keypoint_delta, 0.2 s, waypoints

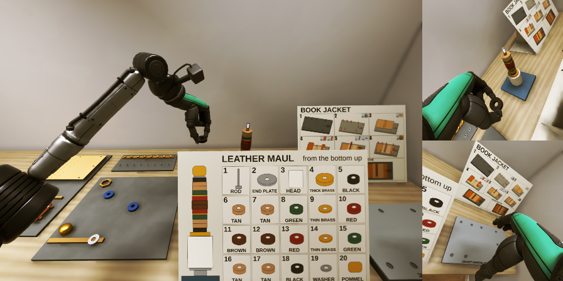R 446 212 190, 0 100 0, 33 0 95, 96, tips 15 -12 123, 21 106 124, 4 106 125, -13 107 122, -28 104 102. L -29 222 419, 13 98 -11, -55 -2 -83, 14, tips 15 -26 124, 15 -65 125, 7 -45 64, -10 -43 57, -22 -42 51. Base. Camera 463, 0 49 87, 100 1 0

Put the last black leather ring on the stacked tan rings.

R500500500500500500500500500 L544477523513501516495500495t501492498i501508498m500500500r500500500l500500499
